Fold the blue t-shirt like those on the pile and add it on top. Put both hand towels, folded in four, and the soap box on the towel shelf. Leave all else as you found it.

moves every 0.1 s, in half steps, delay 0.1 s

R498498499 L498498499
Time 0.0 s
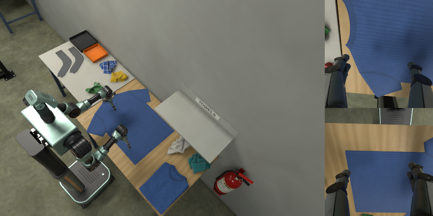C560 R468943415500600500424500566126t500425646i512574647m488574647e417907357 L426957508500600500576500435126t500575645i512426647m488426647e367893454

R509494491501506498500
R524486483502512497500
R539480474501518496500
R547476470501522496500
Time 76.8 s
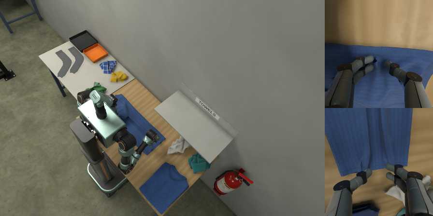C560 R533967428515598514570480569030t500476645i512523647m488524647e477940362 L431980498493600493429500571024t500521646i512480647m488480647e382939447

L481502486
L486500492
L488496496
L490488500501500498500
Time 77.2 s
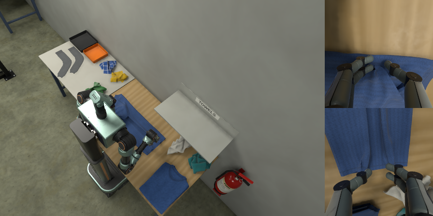C560 R533967427515598514570480569030t500476645i512523647m488524647e477940362 L427981496491599492429500571024t500521646i512480647m488480647e379937445

L489482502502500497500
L488478503504500495500
L488474506504500495500
L491472506504500495500
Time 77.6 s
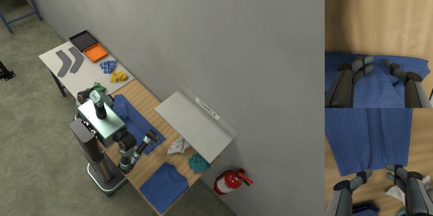C560 R533967427515598514570480569030t500476645i512523647m488524647e477940362 L425977496494600493429500571024t500521646i512480647m488480647e373936447

L492478504
hold
hold
hold
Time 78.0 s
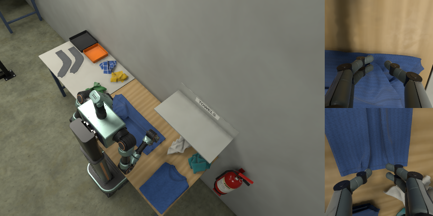C560 R533967428515598514569480569030t500476645i512523647m488524647e477940362 L424973497495600495429500571024t500521646i512480647m488480647e368936451

hold
hold
L500500500
hold
hold
L500498500
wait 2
B496496507
B490490518
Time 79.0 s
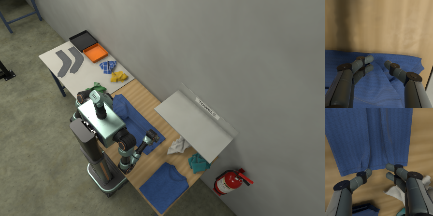C560 R533967428515598514570480569030t500476645i512523647m488524647e477940362 L424973497495600495429500571024t500521646i512480647m488480647e369936451

B483482532
B477475544
B471468554
B466463564
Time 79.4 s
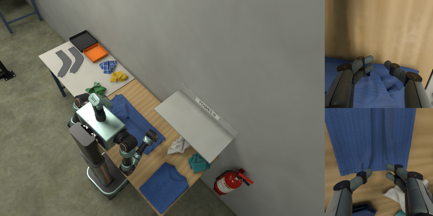C560 R531967428514598515563480575030t500476645i512523647m488524647e482940357 L417974488496600494424501564024t500521646i512480647m488480647e366936437

B463458572
B461456576
B460455578
B461455577
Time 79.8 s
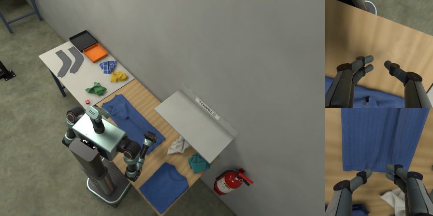C560 R528967425510598518547480586030t500476645i512523647m488524647e494940347 L404973462497600493412501548024t500521646i512480647m488480647e364936401

B462456575
B465460570
B467463565
B471468555
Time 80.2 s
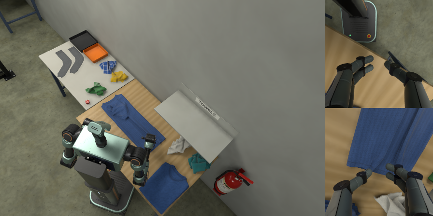C560 R525967422506598520525479595030t500476645i512523647m488524647e512940338 L396973427499600493403500525024t500521646i512480647m488480647e373936356

B477475544
R499500502 B483482532
B490490519
hold
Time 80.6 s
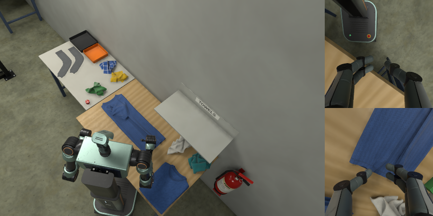C560 R524967420503598521514479597030t500476645i512523647m488524647e519940336 L396973411499600493401500514024t500521646i512480647m488480647e379936341

hold
hold
hold
hold
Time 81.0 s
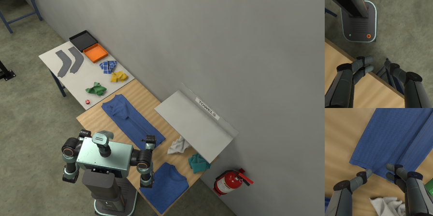C560 R524968421503598520513480597030t500476645i512523647m488524647e520940335 L395974410500600493401500513024t500521646i512480647m488480647e380936339

R499498504t500502500i500497500m500497500 L503494512503502500500t500497500i500503500m500503500
R494498515499502502500t500504500i500495500m500495500 L506492529506502499500t500495500i500505500m500505500
R489500522t500504500i500495500m500495500 L505492541506502499500t500495500i500505500m500505500
R489500522499502502500t500504500i500495500m500495500 L507494542506502499500t500496499i500503499m500503499
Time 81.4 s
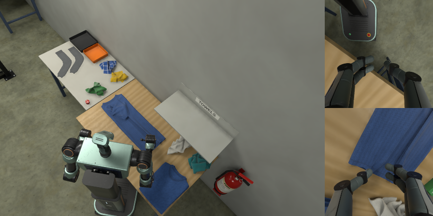C560 R523967422503598520514480597026t500478645i512521647m488521647e518940338 L396973413500600495401500514019t500519646i512482647m488482647e381937342

R490498520499502502500t500504500i500495500m500495500 L507492542508502499500t500486494i500511496m500511496
R493498520499502502500t500504500i500496500m500495500 L508492540508502499500t500495498i500504499m500504499
R492498519t500503499i500497499m500497499 L510490541508504499500t500490496i500508497m500508497
R490500520499502502500t500513495i500489496m500490496 L510490544507504497500t500507503i500496502m500496502
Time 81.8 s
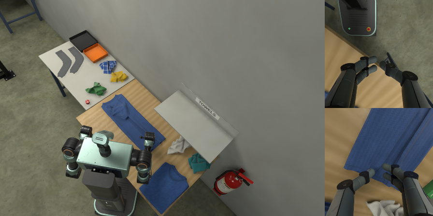C560 R521968427502598519515481597016t500483645i512515647m488516647e513942344 L397971422500600500401500515001t500508642i512490644m488490644e383939349

R491500523498502503500t500503499i500497499m500497499 L509492549508504499500
R491500523t500509497i500492498m500492498 L510492551508504499500
R491500523499502502500t500495503i500505502m500504502 L513492554510504497500
R488500523498502503500 L512492555511504498500
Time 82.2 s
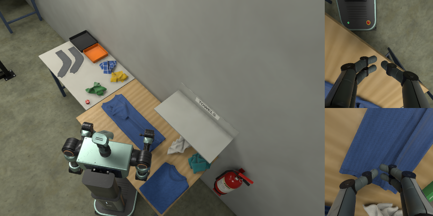C560 R519968432501598517516483597002t500490643i512509645m488510645e509942350 L399970433502600505402501518010t500514645i512487646m488487646e386941358

R490500525498504503500t500494503 L512494558511504498500
R490500525 L514492562511504498500
R491500523499502502500 L516492563511504498500
R490500525499502504500 L518494567512504497500
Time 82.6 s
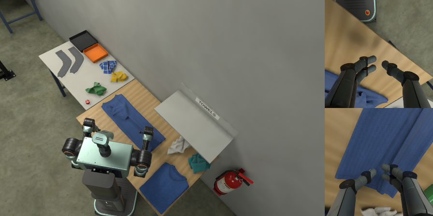C560 R517968438499599516519485597011t500485645i512514646m488513646e505942358 L402968448503599513402500521011t500515645i512486646m488487646e390942369

R491502523498504503500 L518494567512504497500
R491502523498504503500 L520494568512504497500
R490504520498504503500 L520496571514506498500
R490504520 L520496571514506498500
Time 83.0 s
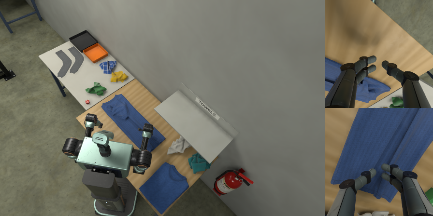C560 R515969443497599514521487597011t500485646i512514646m488513646e504942362 L406968461506598520403501524011t500515645i512486646m488487646e393942377

R492504519498502503500 L522496572514504498500
R493502517498504503500 L523496574514504498500
R496504516498504503500 L525498575511506498500
R494504515499504504500 L527500579508506499500
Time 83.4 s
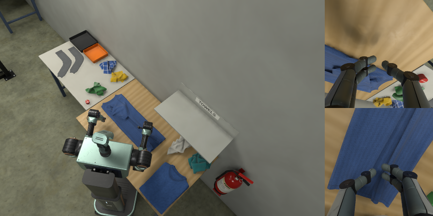C560 R513970447495599512524489597011t500485646i512514646m488513646e503941367 L410967478508595529404500528011t500515645i512486646m488487646e396940387

R495504511498504503500 L529500583508506499500
R496504509498504503500 L531500587510506500500
R497506508 L533500588510506500500
R498506506498502503500 L533502588508506499500
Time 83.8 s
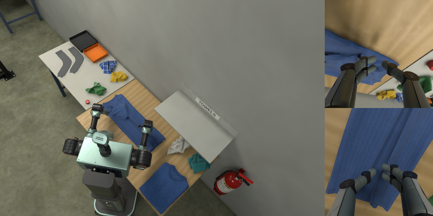C560 R511971450493599510527492596011t500485646i512514646m488513646e504940370 L416968496510594534405498532011t500515645i512486646m488487646e400935400

R498506503498502503500 L532504582508506499500
R498504503498502503500 L531504574508504499500
R499504502500502503500 L528504567507504500500
R500504500500502503500 L524506559507504500500
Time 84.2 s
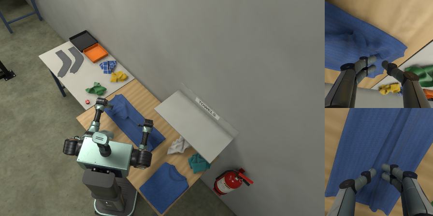C560 R511973451491599509528494596011t500485646i512514646m488513646e505940371 L422969514512592538407497536011t500515645i512486646m488487646e404927414

R500508497499502502500 L519506548508504499500
R500508497 L515506541507504497500
R498510499 L513508534506504499500
R498512499 L510508527506504499500
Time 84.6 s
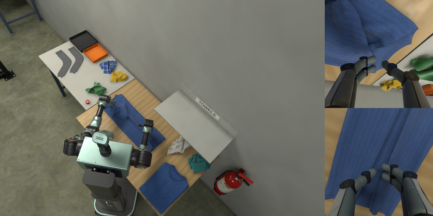C560 R511975452490599508530495595011t500485646i512514646m488513646e506940371 L427971527513590542408496539011t500515645i512486646m488487646e406918424

R500514497 L507508517506504499500
R500514497 L503508510504504501500
R500514497 L500512503504502501500
R501514498 L501518498
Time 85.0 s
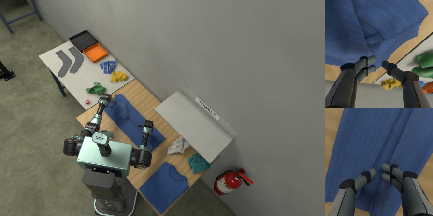C560 R511978452490599508530495595011t500485646i512514646m488513646e506940370 L428973531514588544409494541011t500515645i512486646m488487646e406916426

R501514498 L500530497
R500512497 L500536497
R498506499 L500524497
L500506497
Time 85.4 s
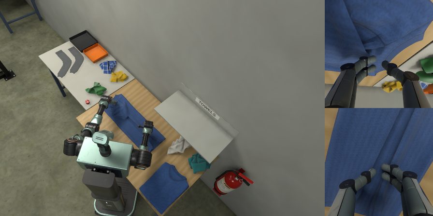C560 R511981452490599508530495595011t500485646i512514646m488513646e506941369 L429980531514588545409494541011t500515645i512486646m488487646e406916427

R500498497
hold
hold
hold
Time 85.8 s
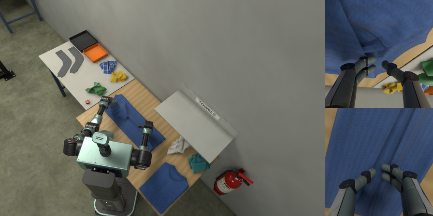C560 R511981452490599508530495595011t500485646i512514646m488513646e506941369 L428981531515588545409494541011t500515645i512486646m488487646e406916427

hold
L500496497
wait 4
R500500500
R500502500 L498498499
L500500500
R500502497
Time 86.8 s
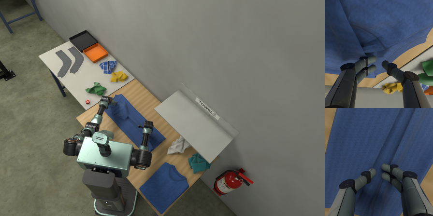C560 R511982452490599508530495595011t500485646i512514646m488513646e506941369 L428981531515588546409494541011t500515645i512486646m488487646e406916427

L501500498
R500502497
R498502499 L500500497
L498500499
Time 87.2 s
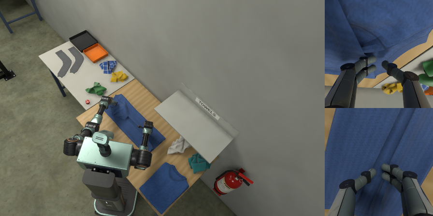C560 R511983452490599508530495595011t500485646i512514646m488513646e506941369 L429981531515588546409494541011t500515645i512486646m488487646e406915427

R498500499 L498500499
hold
R501502498 L501500498
L501500498
